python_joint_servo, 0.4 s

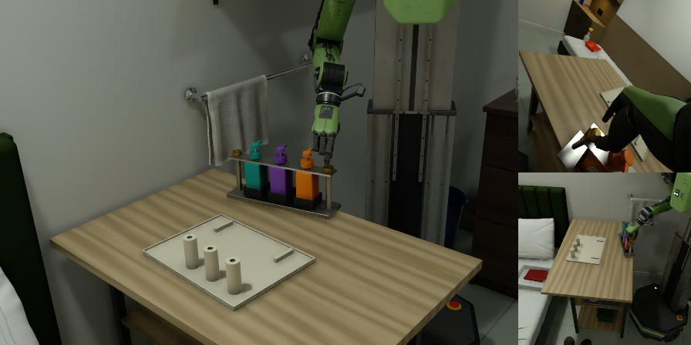R joints -41 16 133 -55 16, 262 -215 926, 0 -5 -100, 100 -3 0, 18, tips 15 24 124, 15 70 126, 6 44 74, -10 40 66. Torso joints 871. Base. Camera 1684 -54 1505, -89 -22 -40, -22 97 -5
arm.servo_j([-0.721, 0.284, 2.315, -0.956, 0.276])
arm.gripper.move(0.018)
arm.move_thumb(0.015, 0.024, 0.124)
arm.move_index(0.015, 0.070, 0.126)
arm.move_middle(0.006, 0.044, 0.074)
arm.move_ring(-0.010, 0.040, 0.066)
torso.move(0.871)
base.move(0.000, 0.000, 0.000)

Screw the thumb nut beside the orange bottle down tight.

arm.servo_j([-0.726, 0.267, 2.262, -0.895, 0.200])
arm.move_middle(0.006, 0.043, 0.074)
